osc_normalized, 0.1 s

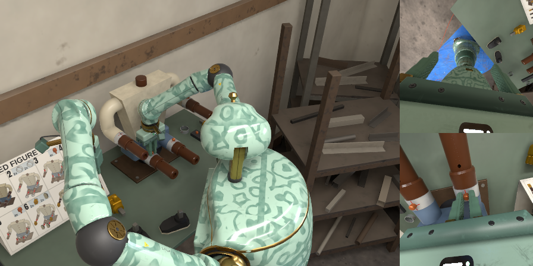R 396 -483 152, 1 -1 -100, 57 82 -1, 12. L 401 84 513, 0 0 -100, 0 -100 0, 110. Base. Camera 29 788 1268, 11 -78 -61, -99 -15 2

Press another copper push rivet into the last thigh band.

[0.001, -0.001, 0.025, 0.000, 0.000, 0.000, 0.88, 0.000, 0.000, 0.000, 0.000, 0.000, 0.000, -1.00, 0.000, 0.000, 0.001]
